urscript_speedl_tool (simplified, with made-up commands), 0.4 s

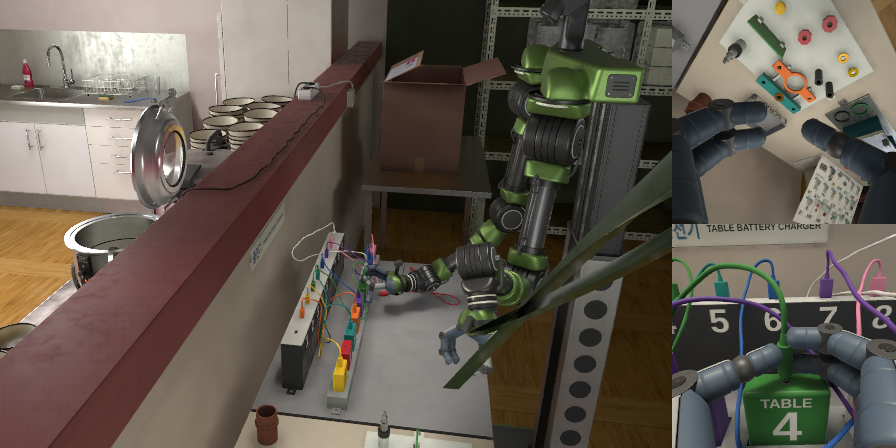R 92 970 1853, -97 -15 17, 18 -7 98, 3, tips 0 -10 126, 12 10 130, -12 11 130. L 263 794 1090, -32 95 -5, 51 13 -85, 26, tips 0 22 130, 12 -21 131, -12 -21 131. Base. Camera 1097, 0 39 92, 100 -1 0

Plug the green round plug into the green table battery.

right: speedl(in_tool([-0.007, 0.000, -0.004, 0.00, -0.01, 0.01]), a=5)
right: rq_move(255)
right: set_thumb([0.000, 0.000, 0.000])
right: set_index([0.000, 0.000, 0.000])
right: set_middle([0.000, 0.000, 0.000])
left: speedl(in_tool([0.000, 0.001, 0.000, 0.00, 0.00, 0.00]), a=5)
left: rq_move(203)
left: set_thumb([0.000, 0.000, 0.000])
left: set_index([0.000, 0.000, 0.000])
left: set_middle([0.000, 0.000, 0.000])
set_base([0.000, 0.000, 0.000])
